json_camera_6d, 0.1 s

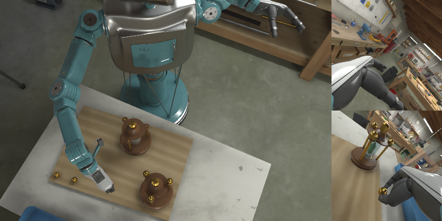R -225 289 1342, 0 42 91, 63 71 -32, 10, tips 15 30 124, 15 65 125, 6 44 65. L 406 -264 1153, 37 90 -24, -89 27 -38, 96, tips 15 12 123, 21 -106 124, 4 -106 125. Camera 1437, 0 -42 -91
{"right": {"position": [-0.225, 0.289, 1.342], "rotation": [0.779, -0.569, 0.264, 0.627, 0.709, -0.321], "gripper": 0.010, "thumb": [0.015, 0.030, 0.124], "index": [0.015, 0.065, 0.125], "middle": [0.006, 0.044, 0.065]}, "left": {"position": [0.406, -0.264, 1.153], "rotation": [0.273, -0.355, -0.894, -0.887, 0.267, -0.377], "gripper": 0.096, "thumb": [0.015, 0.012, 0.123], "index": [0.021, -0.106, 0.124], "middle": [0.004, -0.106, 0.125]}}

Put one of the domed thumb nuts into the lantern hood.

{"right": {"position": [-0.205, 0.245, 1.317], "rotation": [0.698, -0.650, 0.301, 0.716, 0.635, -0.288], "gripper": 0.000, "thumb": [0.015, 0.036, 0.123], "index": [0.016, 0.059, 0.124], "middle": [0.006, 0.044, 0.066]}, "left": {"position": [0.405, -0.264, 1.153], "rotation": [0.273, -0.355, -0.894, -0.887, 0.267, -0.377], "gripper": 0.096, "thumb": [0.015, 0.012, 0.123], "index": [0.021, -0.106, 0.124], "middle": [0.004, -0.106, 0.125]}}
